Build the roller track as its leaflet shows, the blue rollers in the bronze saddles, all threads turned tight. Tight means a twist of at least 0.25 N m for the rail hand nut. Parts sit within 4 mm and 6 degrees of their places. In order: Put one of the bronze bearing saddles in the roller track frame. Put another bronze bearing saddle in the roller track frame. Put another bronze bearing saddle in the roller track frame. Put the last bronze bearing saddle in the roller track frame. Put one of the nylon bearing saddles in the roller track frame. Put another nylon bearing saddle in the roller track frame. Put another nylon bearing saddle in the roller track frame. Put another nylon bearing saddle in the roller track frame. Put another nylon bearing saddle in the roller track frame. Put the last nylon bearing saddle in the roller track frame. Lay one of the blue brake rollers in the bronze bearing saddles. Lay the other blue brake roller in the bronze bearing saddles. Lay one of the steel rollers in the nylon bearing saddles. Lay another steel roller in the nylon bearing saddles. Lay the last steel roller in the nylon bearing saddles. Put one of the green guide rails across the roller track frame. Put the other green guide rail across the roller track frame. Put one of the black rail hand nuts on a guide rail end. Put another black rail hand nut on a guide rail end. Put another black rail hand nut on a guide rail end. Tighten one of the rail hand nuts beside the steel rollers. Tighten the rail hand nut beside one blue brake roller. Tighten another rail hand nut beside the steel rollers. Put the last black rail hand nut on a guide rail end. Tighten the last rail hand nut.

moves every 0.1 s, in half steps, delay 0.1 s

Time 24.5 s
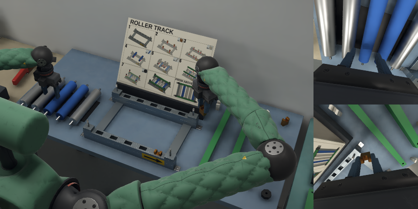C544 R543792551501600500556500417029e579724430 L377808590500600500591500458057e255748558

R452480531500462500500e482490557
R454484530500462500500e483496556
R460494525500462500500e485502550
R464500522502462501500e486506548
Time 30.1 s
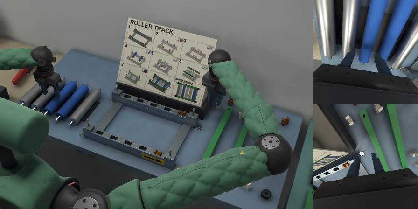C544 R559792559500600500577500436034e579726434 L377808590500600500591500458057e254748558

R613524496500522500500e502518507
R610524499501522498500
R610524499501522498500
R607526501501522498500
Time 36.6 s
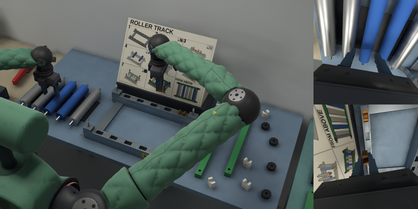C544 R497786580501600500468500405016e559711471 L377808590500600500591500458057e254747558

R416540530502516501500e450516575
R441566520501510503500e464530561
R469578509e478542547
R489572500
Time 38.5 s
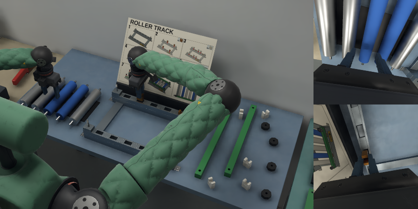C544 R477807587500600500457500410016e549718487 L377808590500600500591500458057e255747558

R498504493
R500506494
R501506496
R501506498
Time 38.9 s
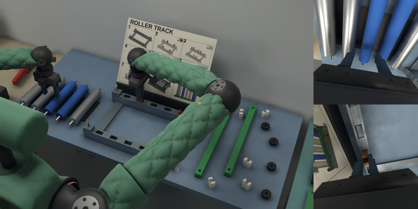C544 R477808586500600500457500410016e549718487 L377808590500600500591500458057e255747558

R501508498
R501506498
R501506498
R501506498
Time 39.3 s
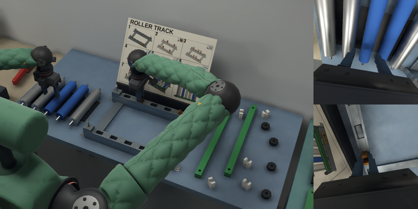C544 R477810586500600500457500410016e549720487 L377808590500600500591500458057e255747558

R500508496
R500508496
R501506498
R501502498
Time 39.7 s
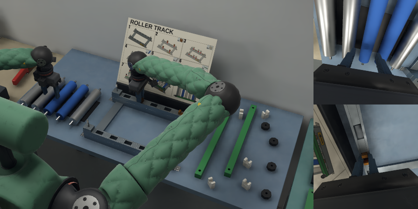C544 R477813586500600500457500410016e549721488 L377808590500600500591500458057e255747558

hold
hold
hold
R501498498500502500510
hold
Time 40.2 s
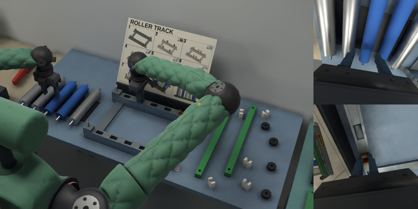C544 R477813586500600500457500410016e549721488 L377808590500600500591500458057e255747558

hold
hold
R504482495
R510452491
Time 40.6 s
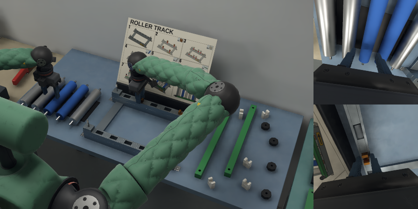C544 R477813586500600500457500410026e549721488 L377808590500600500591500458057e255747558

R534442479502500501522e515478473
R568456462
R594480451
R604494448500502500500
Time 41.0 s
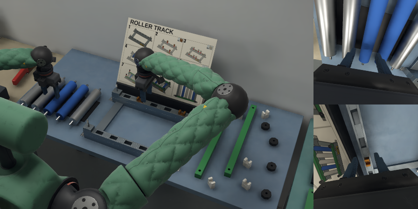C544 R487804581500600501456501410048e554717480 L377808589500600500591500458057e255748558

R606502447e547514434
R602504447498502499500e542512435
R600502446e540514434
R602500447500502500500e539518432
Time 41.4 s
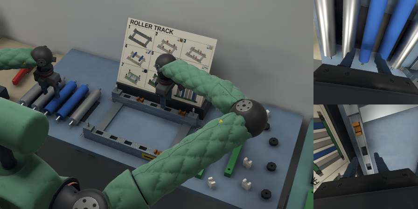C544 R509805571500600500455501410048e565718463 L377808590500600500591500458057e255748558

R604500446e538522429
R604502446e532522433
R606502447498502499500e530522434
R602502452e523518440
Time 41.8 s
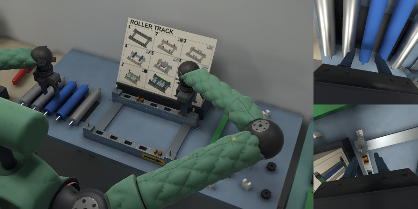C544 R531806560500600501455501411048e574721445 L377808589500600500591500458057e254747558

R606504459500502500500e520520448
R610504476e514520463
R610502499500502500500
R603506527
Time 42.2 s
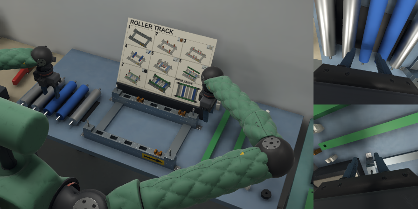C544 R554807553500600501454500411048e579725432 L377807589500600500591500458057e254747558

R593504553501502498500
R582504572501502498500e481510578
R570504585501502498500e472508594
R560502594501502498500
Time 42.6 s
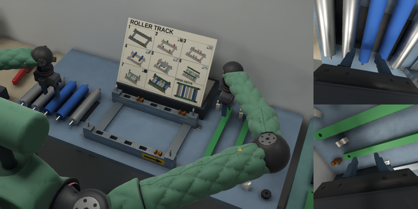C544 R573808565499600500452500412048e578728438 L377808590500600500591500458057e255747558

R547504600
R533506603501502498500
R516506592
R499502568
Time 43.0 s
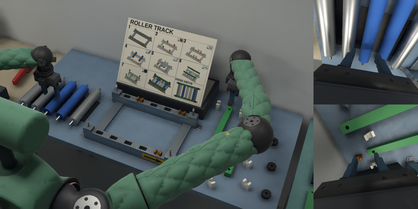C544 R583810586499600500451499413048e571731458 L377808590500600500591500458057e254747558

R490498541
R492496516
hold
R501498498
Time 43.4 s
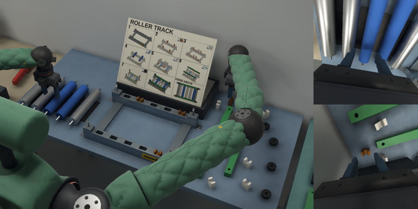C544 R582811593500600500451500413048e566733468 L377808590500600500591500458057e254747558

hold
R500510500500502500500
R501530498500506500500e488520525
R501542496500506500500
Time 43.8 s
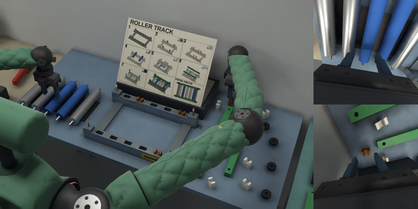C544 R582813594500600500450500413048e566733469 L377808590500600500591500458057e254747558

R501538496
R501528496
R500516496
hold
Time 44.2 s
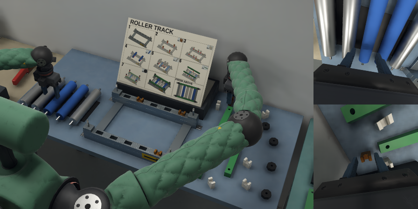C544 R582820594500600500448500414048e566736470 L377808590500600500591500458057e254747558

hold
hold
R501498498502502501460
R501498498502502501460
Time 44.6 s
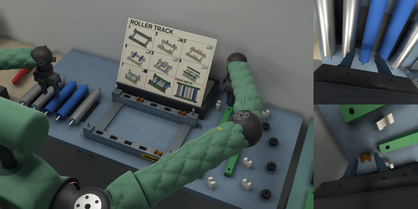C544 R582821593500600500448500415048e566737469 L377808590500600500591500458057e254747558

R501498496500500500460
R501498496501498498490
R502482494501500498490
R502454488500500500490
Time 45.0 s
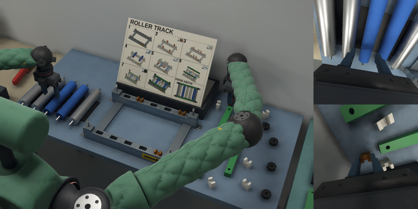C544 R582821593501600501448501415030e566737469 L377808590500600500591500458057e254747558

R506442474500494500500
R512454453500482500500
R507472432500472500500
R487484416499466502500e527492440
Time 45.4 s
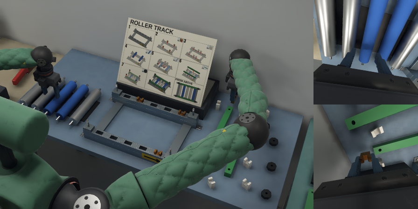C544 R584811587501600501455501411030e569733463 L377808590500600500591500458057e254747558

R464488411499468502500
R447490411500472500500
R436490411498472499500
R428490410497470501500e519498441
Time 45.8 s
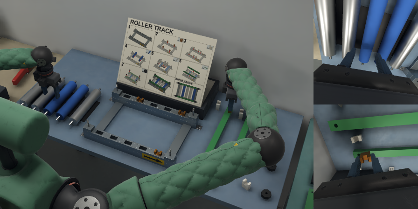C544 R575810569501600501476502403030e576730445 L377807589500600500591500458057e254748558

R423490417499468502500e514494447
R415492425499468502500
R407492434497466501500
R401492445497466501500
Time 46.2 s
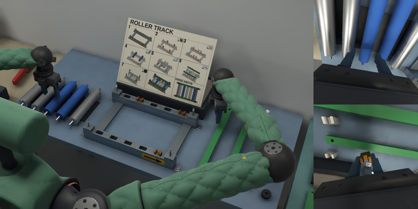C544 R559808552501600501499501400030e580728430 L377807589500600500591500458057e254748558

R397492456499466502500e499498504
R393492467500466500500e495494518
R390492475500466500500e492492531
R389494481499468502500e489490541
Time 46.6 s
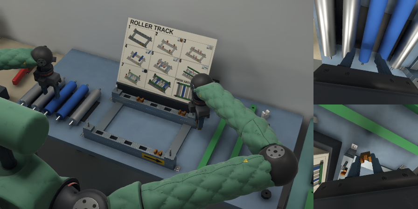C544 R537807544501600501524501403030e581727426 L377808589500600500591500458057e254747558

R387494482499468502500e486488548
R389494483500468500500e484488552
R391492482500468500500
R391494482497468501500
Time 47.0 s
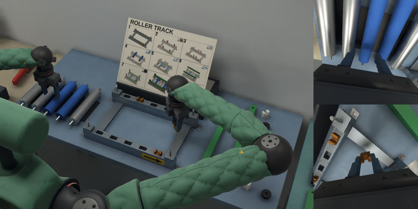C544 R514807540501600501546500411030e579724433 L377808590500600500591500458057e255748558

R391494482499468502500
R389494483500468500500e475488570
R389494481500468500500e469484574
R389492483500468500500e466486577
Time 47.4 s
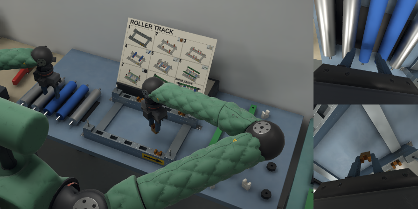C544 R491806537501600500566500425030e575722445 L377808590500600500591500458057e255748558

R393494482499468502500e464492576
R391494482499466502500e461490579
R394492481500468500500e456490582
R398490482500470500500e452492580
